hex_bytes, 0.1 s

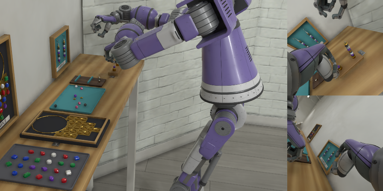R -211 573 1839, -47 74 -47, -53 -67 -52, 8, tips 17 31 106, 18 64 108, 6 43 74, -10 40 66. L -113 675 1718, 0 100 0, 94 0 -34, 1, tips 18 -35 106, 18 -58 107, 6 -44 68, -10 -41 61. Base. Camera 729, 2 44 90, 100 -4 0

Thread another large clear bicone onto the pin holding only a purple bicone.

800800800800800800EA9800800800800800800800800800800800800800800800800800800FF7800800800800800800800800800800800800800800800
